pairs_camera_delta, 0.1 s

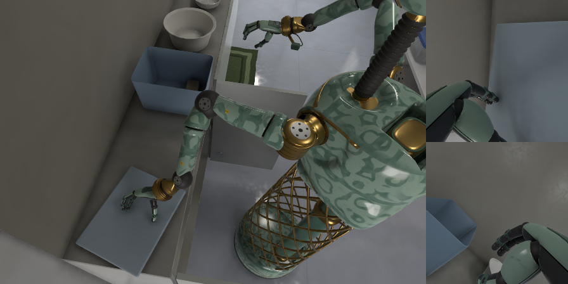R 139 -363 984, -55 36 75, -80 -48 -36, 40, tips 13 13 104, 18 66 105, 3 66 105. L -222 214 828, -31 88 35, 91 38 -15, 81, tips 13 9 103, 17 -82 106, 3 -89 105. Camera 1198, 5 -56 -83

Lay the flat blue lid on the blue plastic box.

R: position x=-1 y=+0 z=-1 rotation rx=+0.1 ry=+0.1 rz=+0.0 thumb thumb_x=+0 thumb_y=+0 thumb_z=+0 index index_x=+0 index_y=+0 index_z=+0 middle middle_x=+0 middle_y=+0 middle_z=+0 | L: position x=+7 y=+3 z=+4 rotation rx=+0.1 ry=+0.1 rz=-0.5 grip=-15 thumb thumb_x=+9 thumb_y=-2 thumb_z=+0 index index_x=+2 index_y=+6 index_z=+1 middle middle_x=+0 middle_y=+0 middle_z=+0
